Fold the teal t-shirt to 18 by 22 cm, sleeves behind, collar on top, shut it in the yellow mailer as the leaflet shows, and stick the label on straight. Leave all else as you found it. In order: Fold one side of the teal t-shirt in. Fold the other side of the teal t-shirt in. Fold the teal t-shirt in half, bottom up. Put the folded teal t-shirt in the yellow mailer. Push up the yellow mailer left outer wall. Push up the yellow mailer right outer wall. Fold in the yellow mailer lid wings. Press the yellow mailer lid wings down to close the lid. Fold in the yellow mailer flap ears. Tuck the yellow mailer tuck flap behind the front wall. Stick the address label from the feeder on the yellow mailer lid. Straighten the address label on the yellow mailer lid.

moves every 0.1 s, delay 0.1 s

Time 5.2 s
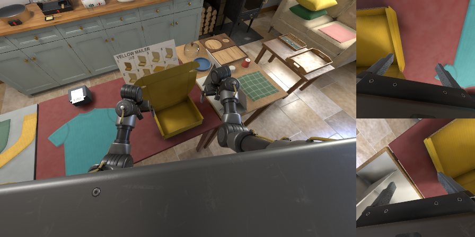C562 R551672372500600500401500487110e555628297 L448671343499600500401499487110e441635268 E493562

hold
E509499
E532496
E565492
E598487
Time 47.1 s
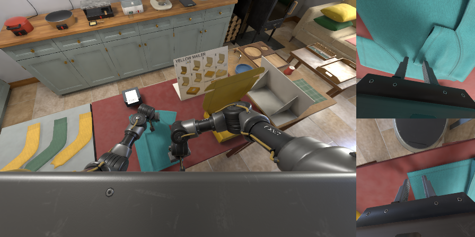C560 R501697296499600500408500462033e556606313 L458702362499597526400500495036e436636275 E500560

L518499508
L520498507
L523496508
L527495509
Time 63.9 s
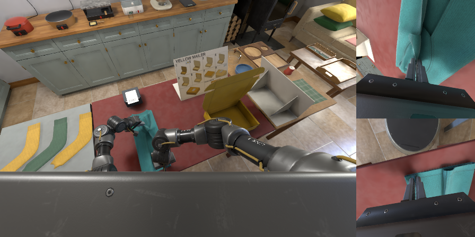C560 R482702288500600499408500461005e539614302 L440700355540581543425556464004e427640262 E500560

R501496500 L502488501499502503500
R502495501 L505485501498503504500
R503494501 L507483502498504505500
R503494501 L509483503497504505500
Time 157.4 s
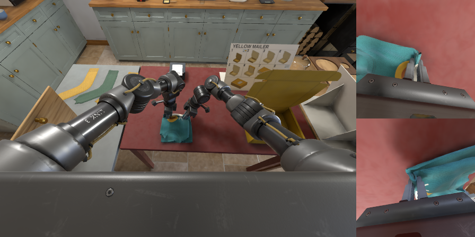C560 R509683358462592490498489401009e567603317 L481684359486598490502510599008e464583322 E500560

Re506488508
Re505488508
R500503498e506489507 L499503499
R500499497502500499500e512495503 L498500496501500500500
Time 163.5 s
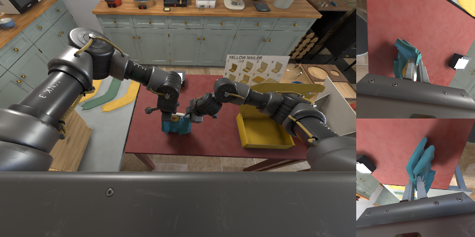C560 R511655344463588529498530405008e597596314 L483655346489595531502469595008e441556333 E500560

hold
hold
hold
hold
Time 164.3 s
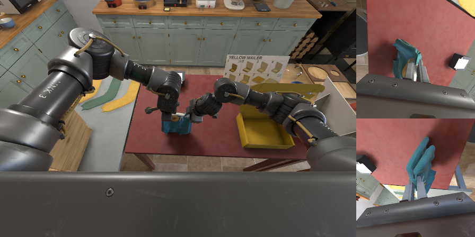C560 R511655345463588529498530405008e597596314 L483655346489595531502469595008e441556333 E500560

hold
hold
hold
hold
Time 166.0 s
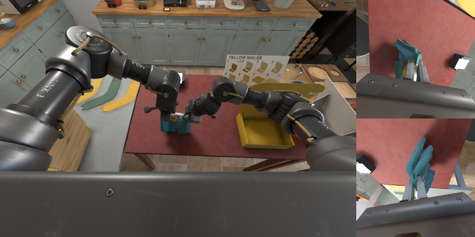C560 R509654344464589528496529404008e594595316 L480654346488595529504471596008e439555333 E500560

R483489493497504501500e483481516 L483489499497504502500
R482488494497504501500e481478517 L483489498496504502500
R483488494496505501500e480478516 L484488498496504502500
R482488494496505501500e480477515 L483488498496505502500
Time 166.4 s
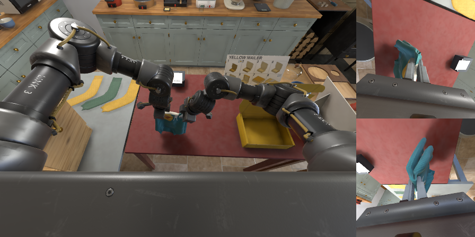C560 R502650341464589526490525404008e588589321 L474650345487596526510475596008e433551333 E500560

R482488493496504500500e479477514 L483488498497505502500
R482488494496504500500e480480512 L483488498497504502500
R483489494496504501500e481482510 L483489498497504502500e490483499
R484490494497504501500e483482509 L484489498497504502500e494478498
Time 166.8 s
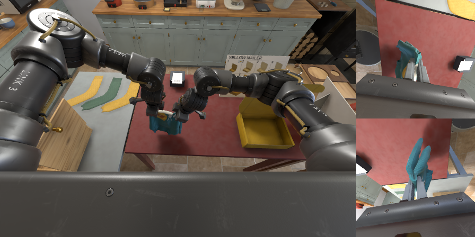C560 R494644338465591523483518403008e578578328 L466644344486597521517481597008e425544333 E500560

R486490495497504501500e484484507 L487490499497503502500e494481498
R488491495497503501500e486484506 L489491499497503502500
R493494497 L492495499
hold
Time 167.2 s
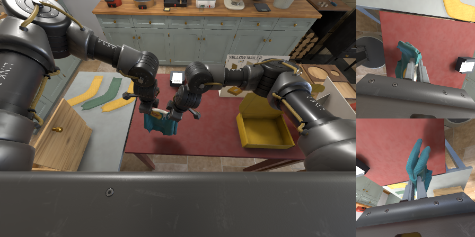C560 R488641336465591521478514403008e572572331 L461640344485597518522486596008e423538332 E500560

hold
hold
R501500500500501500500
hold
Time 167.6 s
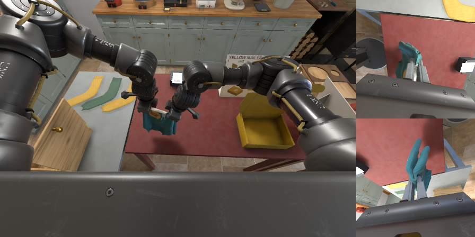C560 R488640336465591521478514403008e572572330 L461640344484597518522486596008e422538332 E500560

hold
hold
hold
hold
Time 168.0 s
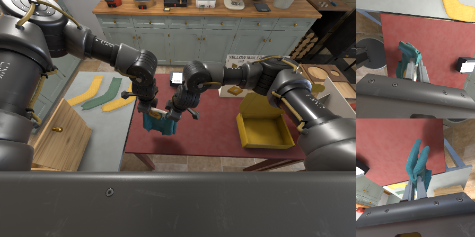C560 R488640336465591521478514404008e572572330 L461640344484597518522486596008e423538332 E500560

B500500496
B500500488
B500500478
B500500469
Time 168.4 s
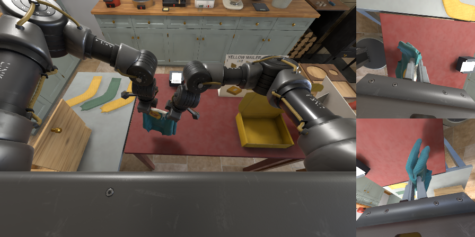C560 R488640336465591521478514404008e574572330 L461640344485597518522486596008e424538333 E500560

L502500500 B500500461
B500500454
L502500500 B500500447
B500500440
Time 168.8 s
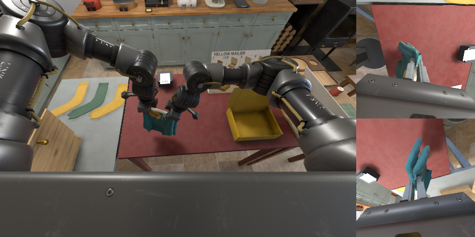C560 R488641336465591521478514404008e575572329 L461640344484597518522486596008e425538334 E500560

R501499499 L501499499 B500500434
L501499499500501500500 B500500430
R502500500 B500500425
R501500500 B500500421
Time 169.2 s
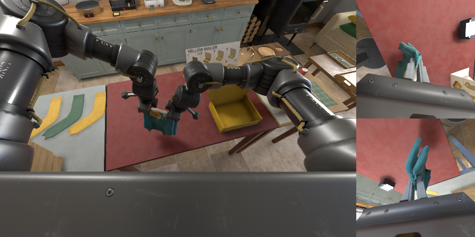C560 R489640336465591521478514404008e576572328 L461640343485597518523486596008e426538334 E500560

L501500500 B500500419
B500500417
B500500417
L500499499 B500500417
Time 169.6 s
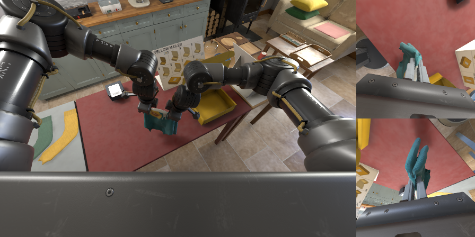C560 R489641336465591521478514404008e576572328 L461640344485597518523486596008e426538334 E500560

B500500419
B500500421
B500500424
B500500429
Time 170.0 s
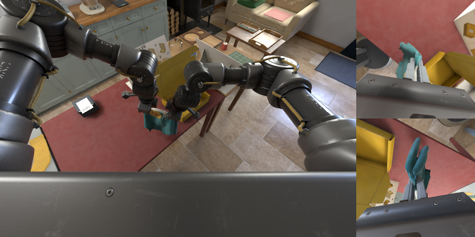C560 R489640336465591521478514404008e573572330 L461640344485597518523486596008e423538332 E500560

B500500434
B500500440
B500500446
B500500453
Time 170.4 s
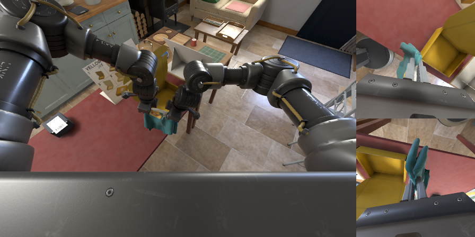C560 R488640336465591521478514404008e574572329 L461640344485597518523486596008e425538333 E500560

L498500499 B500500460
B500500469
B500500478
R498500499 B500500486
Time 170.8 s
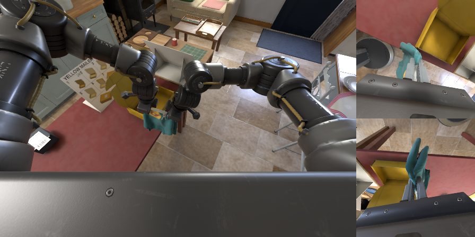C560 R488640336465591521478514404008e573572330 L461640344485597518523486596008e423538333 E500560

L498500500
R498500500
hold
hold
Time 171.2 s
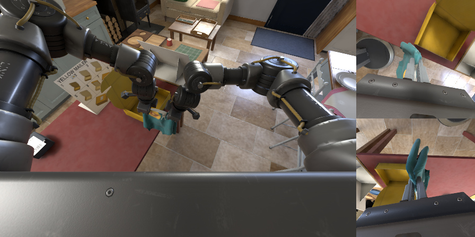C560 R488641336465591521478514404008e572572330 L461640344485597518523486596008e422538332 E500560

hold
hold
hold
hold
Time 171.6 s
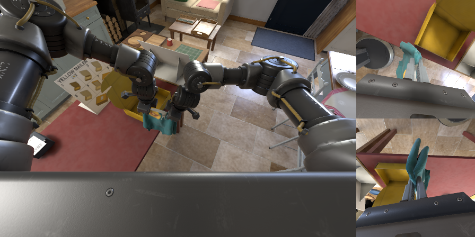C560 R488641336465591521478514404008e572572330 L461640344485597518523486596008e422538332 E500560

hold
hold
hold
hold
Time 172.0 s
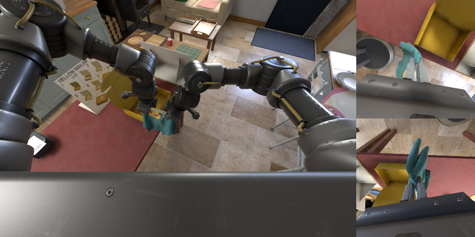C560 R488641336465591521478514404008e572572330 L461640344485597518523486596008e422538332 E500560

hold
hold
hold
R493500496500501500500 L493500497500501500500
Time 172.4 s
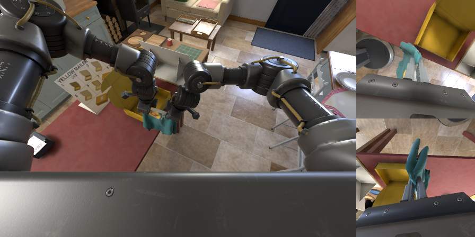C560 R488641336465591521478514404008e572572330 L461640344485597518523486596008e422538332 E500560

R485499492500502500500 L485499494500502501500
R477499488499503501500e475495502 L478499492500503501500
R473499487499504501500e471488503 L475499490499503501500
R471499486499504500500e466489502 L472499489499503501500
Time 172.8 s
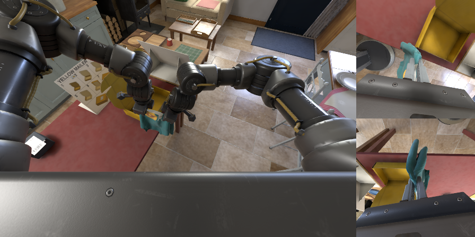C560 R481640333465591522475513404008e563570331 L454640341484597518526486596008e415537331 E500560

R470498485500504500500e464495499 L470499489499504501500
R469499484499504501500e464500496 L469499488499504502500
R466498483499504501500e461492496 L469499487499504502500
R466499482499504501500e460488495 L468499487500504502500
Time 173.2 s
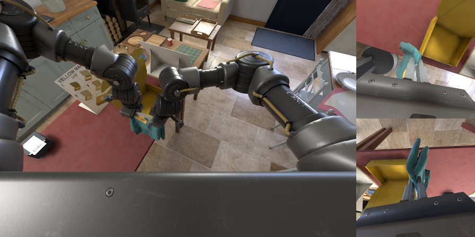C560 R471640328466591523470512405008e552569331 L444640337484597518530488594008e407537328 E500560

R466498483499505501500e460490492 L467499487500504502500
R467499484499505501500 L468499488499504502500
R469499484499504501500 L470499488499504502500
R471499485500503501500 L473499489499504501500
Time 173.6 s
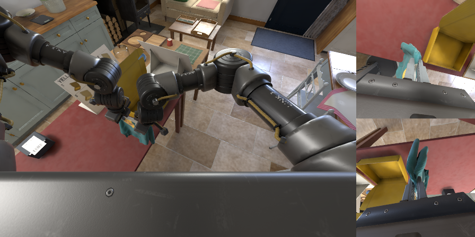C560 R457640321466591523464510407008e536566327 L430640332482597518536489593008e395536324 E500560

R474498486500503501500 L475499490499503501500
R478498488499503500500 L478499491500503501500
R482499491499503500500 L482499493500502501500
R489499495 L489500496
